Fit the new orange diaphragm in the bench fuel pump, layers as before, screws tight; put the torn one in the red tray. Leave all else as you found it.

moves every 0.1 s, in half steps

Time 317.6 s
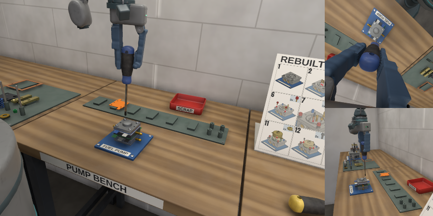C525 R476539393500600500402500519031e432411336

R503496508500618502500
R504496507499618502500
R505498504498618501500
R507498502500618500500
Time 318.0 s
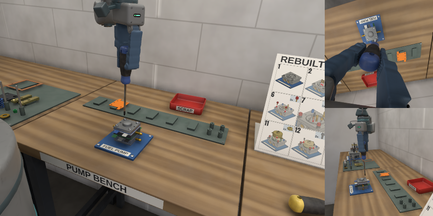C525 R477539395499600500449500586031e433412337

R508498499500618500500
R509496495500620500500
R508496494498620500500
R508496494498610500500
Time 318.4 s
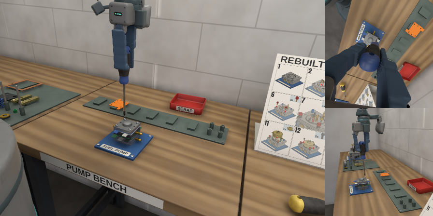C525 R479539394500600500530500595031e434412337

R503498495500570500500
R501498497499528498500
R496498497499506498500
hold
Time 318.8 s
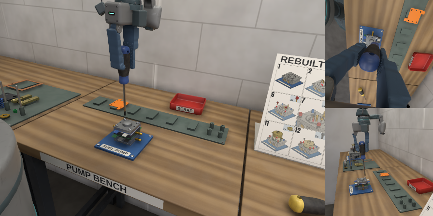C525 R480539394500600500550500587031e434412337

hold
R499496498
hold
hold
hold
R499496498
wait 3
R495498496
R494500494
